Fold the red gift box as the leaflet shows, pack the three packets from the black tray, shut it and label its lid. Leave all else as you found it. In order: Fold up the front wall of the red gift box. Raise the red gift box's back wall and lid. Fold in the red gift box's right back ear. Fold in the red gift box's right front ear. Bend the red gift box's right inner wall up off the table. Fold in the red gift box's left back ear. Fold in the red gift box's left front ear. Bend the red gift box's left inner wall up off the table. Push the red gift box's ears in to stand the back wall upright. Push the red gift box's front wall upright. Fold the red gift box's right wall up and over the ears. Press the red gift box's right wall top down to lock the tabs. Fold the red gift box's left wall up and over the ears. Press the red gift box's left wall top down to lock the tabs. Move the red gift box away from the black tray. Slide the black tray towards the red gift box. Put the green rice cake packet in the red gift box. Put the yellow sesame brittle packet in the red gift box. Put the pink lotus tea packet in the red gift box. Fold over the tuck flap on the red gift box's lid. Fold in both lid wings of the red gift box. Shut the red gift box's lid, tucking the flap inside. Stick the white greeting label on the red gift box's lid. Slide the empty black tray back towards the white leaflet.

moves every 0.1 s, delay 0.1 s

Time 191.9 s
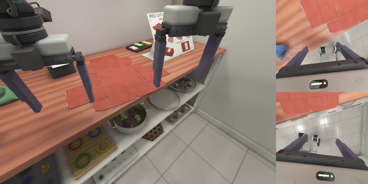C540 R525549321500600500596500528128e593495293 L444561309500600500596500528128e390505258

hold
B501500497
B503500491
B507500481
B511500472
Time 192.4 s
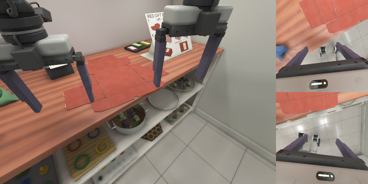C540 R525549321500600500596500528128e593495293 L444561309500600500596500528128e390505257

L501500501 B514499463
R501500500 B517499455
B520499447
B522499440
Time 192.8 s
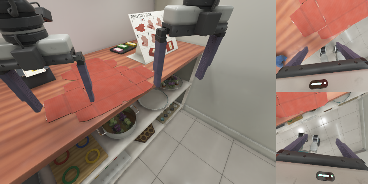C540 R525549321500600500596500528128e592495294 L444561309500600500596500528128e389505255

B524499434
B526498430
B528498426
R501501500 L501500501 B529498423
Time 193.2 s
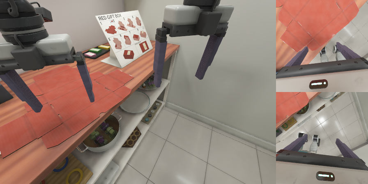C540 R525549321500600500596500528128e592495294 L444561309500600500596500528128e389505253

B529498421
B529498420
B529498421
B529498423
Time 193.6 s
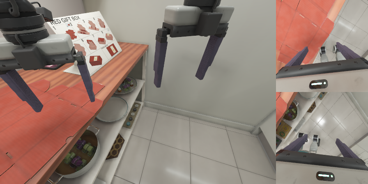C540 R526549321500600500596500528128e592495294 L445561309500600500596500528128e389505253

B528498425
B526498429
B524498434
R500499500 L500500499 B522499440
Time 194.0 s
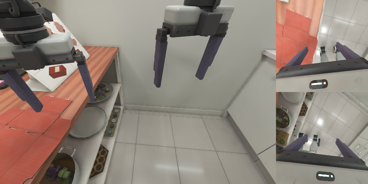C540 R526549321500600500596500528128e592495294 L445561309500600500596500528128e390505254

B520499446
B517499454
B514499462
R499500500 L499500500 B511500470
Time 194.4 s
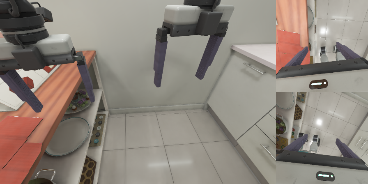C540 R525549321500600500596500528128e593495293 L445561309500600500596500528128e390505256

B508500479
L499500499 B504500489
B501500499
B500500507
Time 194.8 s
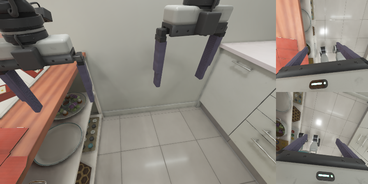C540 R525549321500600500596500528128e593495293 L444561309500600500596500528128e390505258

R499500500 B499500516
B499500524
L499500499 B500500532
R499500500 B500500539
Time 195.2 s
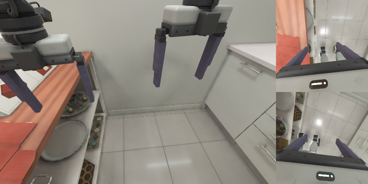C540 R525549321500600500596500528128e594495292 L444561309500600500596500528128e390505259

B499500547
B499500554
L499500500 B499500560
B499500565
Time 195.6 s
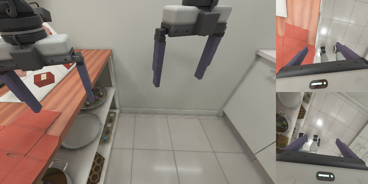C540 R525549321500600500596500528128e595495291 L444561309500600500596500528128e391505260

B499500570
B499500574
R499500500 B499500577
B498500579
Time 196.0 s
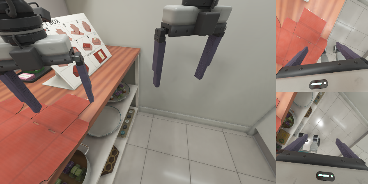C540 R525549321500600500596500528128e593495293 L444561309500600500596500528128e389505258

L500500499 B498500580
B498500580
B499500580
B499500578
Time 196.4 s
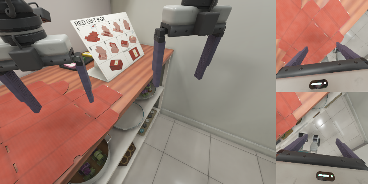C540 R525549321500600500596500528128e595495290 L444561308500600500596500528128e391505261

B499500576
B499500573
B499500569
B498500564
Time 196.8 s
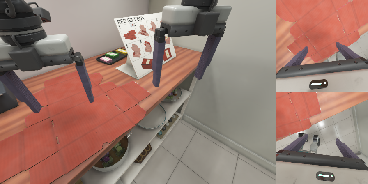C540 R525549321500600500596500528128e595495291 L444561308500600500596500528128e391505261

B498500558
B499499552
R501500500 B500499545
L501500501 B500500537
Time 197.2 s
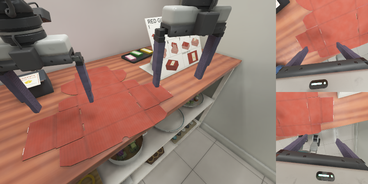C540 R525549321500600500596500528128e594495292 L444561308500600500596500528128e390505260

B499501530
B499500522
B500500513
R502500500 L501500501 B500500505
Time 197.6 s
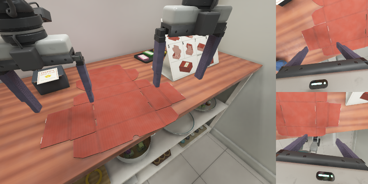C540 R525549321500600500596500528128e593495293 L444561309500600500596500528128e390505258

R501500500
hold
hold
L500500500
hold
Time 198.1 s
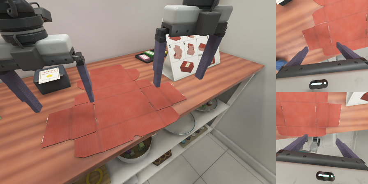C540 R525549321500600500596500528128e593495293 L444561309500600500596500528128e390505258

hold
R500498500 L500498500
R500491500e500491500 L500491500e500491500
R500482500e500482500 L500482500e500482500
R500477500e500478500 L500477500e500478500
R500477500e500479500 L500477500e500479500
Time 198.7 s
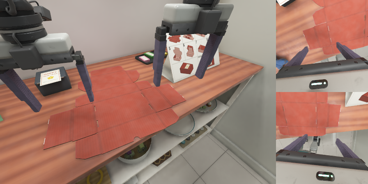C540 R525548321500600500596500528128e593495293 L444560309500600500596500528128e390505258

R500480500e500480500 L500480500e500480500
R500486500e501483500 L500486500e499483500
hold
hold
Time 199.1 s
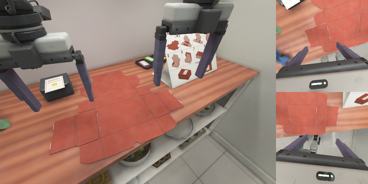C540 R525548321500600500596500528128e593495293 L444560309500600500596500528128e390505258

hold
hold
hold
R484511509496511502462 L511508491500500500460
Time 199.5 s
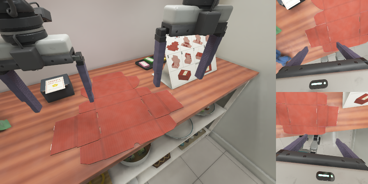C540 R525549321500600500596500528128e593495293 L444561309500600500596500528128e390505258

R469523518491522504500 L523517481500500500460
R462528522489526505500 L527521478500500500460
R461528522490527505500e471507521 L528520477500499500500
R460529522491527505500e472509519 L529520476500492500460
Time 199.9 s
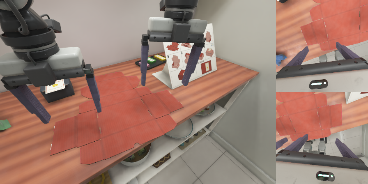C540 R514557327494599489600506502113e584497300 L452567302500600500596500528113e391506259

R459530523491526506500e473513519 L529521476499484499460
R460529523491526506500 L529521476499477499460
R461528522491527506500 L529521477500472499460e517490507
R463529520490527506500 L529521479500470499466e521489507
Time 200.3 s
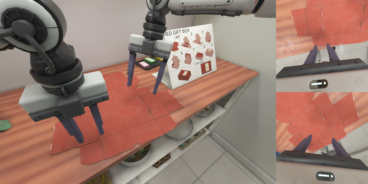C540 R497570337481596479592510461090e571503309 L465576291500600500587500549034e396504263

R466530517490527506500 L528521482500470499500e524491509
R471531512491527505500 L528521490500470500500e527493512
R476531507491527505500 L528521497500469500500e530495513
R481530503490526506500 L526520504500469499500e529498512
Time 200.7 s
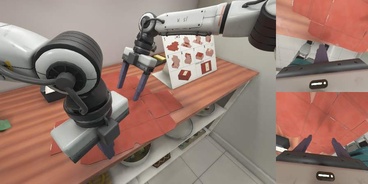C540 R482583344465591476568507427090e564511314 L478586284499600500557500582000e407499267

R487526501491524506500 L523519508500470499500e527499511
R493515500495515503500 L520516508500470499500e525499508
R498505500499506501500 L517513507500472499500
L510507505501482499500
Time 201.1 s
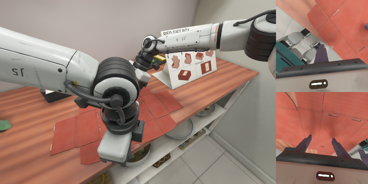C540 R476594345452585479540500408090e566517316 L488594286499600500514501599000e420499272

hold
hold
hold
R500505500 L498505502
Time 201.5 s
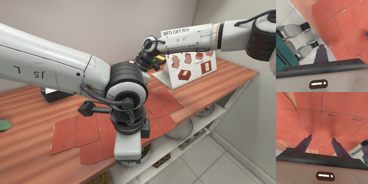C540 R476594345451585480539500408090e567516316 L491596288500600500498500600000e423498273

R500511499 L497510505
R500515499 L497510505
R500515500 L498507503
R500512500
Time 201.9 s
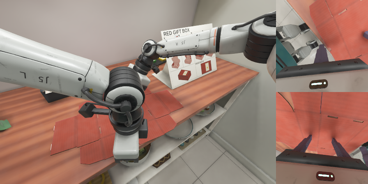C540 R476597344451585480539500408090e567518316 L490599289500600500498500600000e423500274

L499501502
L498501505
L497501507
L497501506
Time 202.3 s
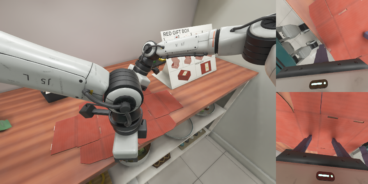C540 R475598345451584479539500408090e567519317 L489600290500600500498500600000e422501274

hold
L499501503
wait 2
R501512499 L498499504
L497496505
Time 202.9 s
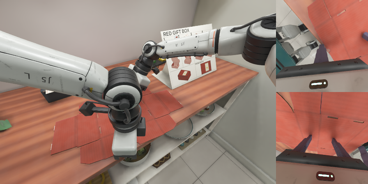C540 R475597345451584479539500408090e567519317 L489600291500600500498500600000e422501275

L497490506
R501513498 L497485507
L496481510
L495478513
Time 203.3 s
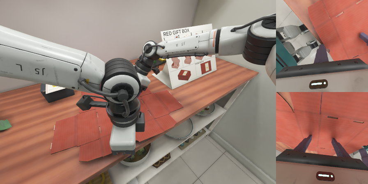C540 R475597345450584479539500408090e567519317 L488596292501600499498501600000e421500274

L494477518
L493479520
L496486512
L501495502
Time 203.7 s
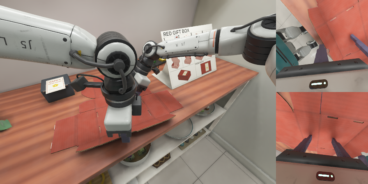C540 R475597345450584479538500408089e567519317 L486586297500600499498501600000e418499272

L505505491
L507514483e508496500
L506523484e510500503
L505528490e509506507
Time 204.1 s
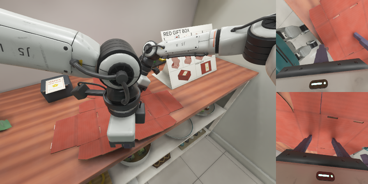C540 R475598345450584479538500408089e567519317 L488590292500600501498499600000e420497271

L501523498e505508507
L497513506
L496499509
L496487510
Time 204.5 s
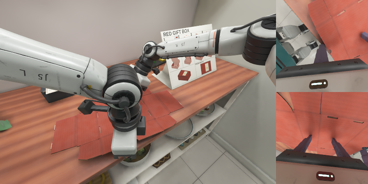C540 R475598345450584479538500408089e567519317 L489598291500600501498499600000e422500274

L495481513
L493480517
L491482522
L489485525500499500500
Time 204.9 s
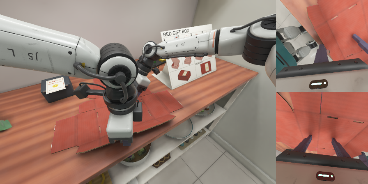C540 R475598345450584479538500408089e567519317 L486590296500600500498500600000e419499273

R501513498 L488489530501492501500
R500513499 L487495533501485501500
L487502532501482500500
L488507529500482500500
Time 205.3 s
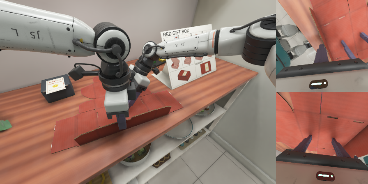C540 R475598345450584479538500408089e566519317 L482585308500600500483500599000e418500273

L489511526500484500500e505504504
L490514522501486500500e504504503
L493510513501492501500
L497504503500497501500
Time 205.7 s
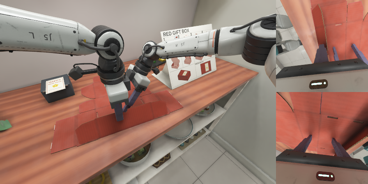C540 R475598345450584479538500408089e567519317 L478588317501600500462500592000e419502274

L502496490
R500510499 L508489478
R500498499 L511487472
R501484499 L511487473501500500536
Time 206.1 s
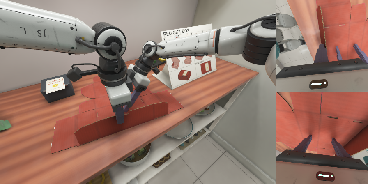C540 R476597345451585479539500408090e567519317 L481585311500600500461500592000e419499272

R503471501503497501500e504485495 L508484481507500503500
R509469504505494502500e508485494 L504482490514500506500
R518479508508490502500 L502489496517500507500
R526490511511487503460 L501498499516500507500
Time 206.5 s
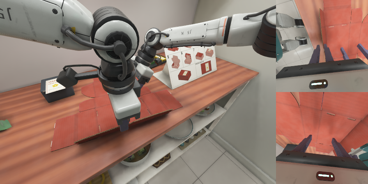C540 R479587346451585481545505411090e569514315 L483579304494599515461484591030e422490266

R530495512513485503460 L500502500510500505500
R530497513513485503460 L500503501
R530498513512485503500 L498511504
R530499512512485503500 L497520508
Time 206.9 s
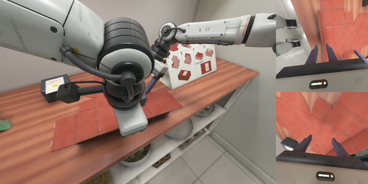C540 R491584351451586486562524426080e579515312 L483580304488595527462470588036e427484261

R530499513512485503460e521505492 L497524509e505508509
R531498513512485503460e520505492 L496523508500500500464
R531497513512485503460e520507491 L497514506
R530498513512485503460e519508491 L499505503
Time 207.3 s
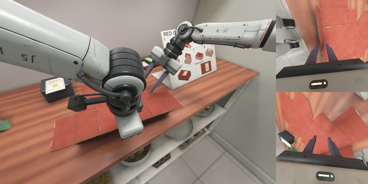C540 R505583357449585491575540448050e589518309 L482589307488596527462471588036e429487265

R530498512513485503500
R528498511512487503467
R517499507507492502500
R506501503 L500503499
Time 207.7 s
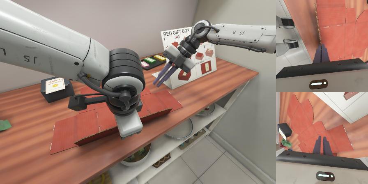C540 R517582362446584495581551472010e598522305 L482589309488595528462470588003e429487265

hold
hold
hold
hold
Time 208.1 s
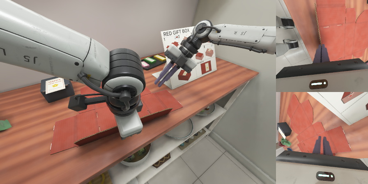C540 R518582362446584495582551473002e598522305 L482589308488595528462470588003e429487265

hold
hold
R499504500 L491501489499505500500
R499507500 L482499479499509500500
R500508500 L478497475499511500500
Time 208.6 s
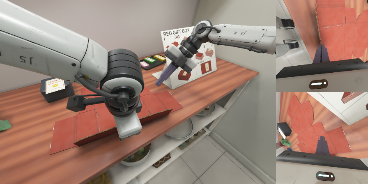C540 R518583362446584495582551473000e598523305 L480589307489595528465470589003e427487264

R500509500 L480495477499510499500
R501516500 L486489485501506496500
R497521499500499502500 L491483493502502492500
R483518496499498510500 L494480496502500490500
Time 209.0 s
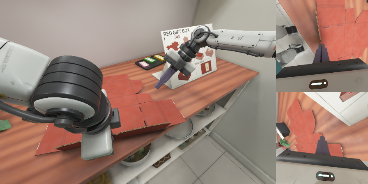C540 R518587362446584495582551473000e598525305 L473587298495596529477471593003e413484257

R468510493497496520500 L495481497502499490500
R462503491496495526500e499527504 L495483498502499491500
R463498491495495528500 L496486498501500491500e474506481
R464496491494495525500 L497492499501500494500
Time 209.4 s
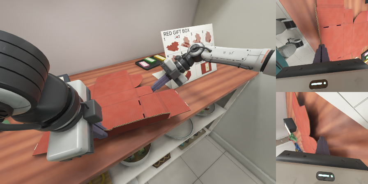C540 R508593360430571490571566475000e598534307 L470579296508594533473471592003e398486247

R466496492494495521500 L499498500
R469496493496495516500
R473496494497496510500 L500501500500500500528
R484497495498498505500 L500500500
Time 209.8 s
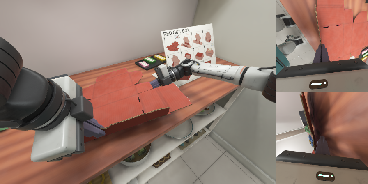C540 R491591356411539478544586473000e592546310 L469576296514593534471471591003e395487244

R495499498
hold
hold
hold
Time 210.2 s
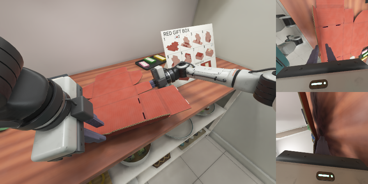C540 R487590355409534475540587472000e590549312 L469576296514593534471471591031e395487244

L500499499
L499490496
L498480492
L498476491500502501500
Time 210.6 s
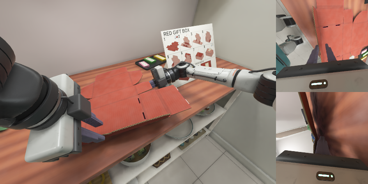C540 R487590355409534475541587472000e590548311 L469573294515593534471471591031e394487243

L498476494501505504500
L501481505503513511500
L503485516504521517500
L504491522505524520500e526491517
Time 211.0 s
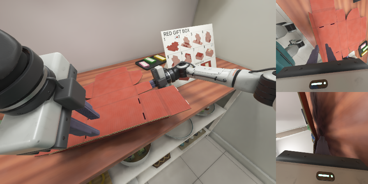C540 R487590355409534475541587472000e590548312 L469563295509593535489466593031e394485240

L504495524505524520540e528491517
L504498525505524520540e526494517
L504501526506524519540
L503508524506524519540
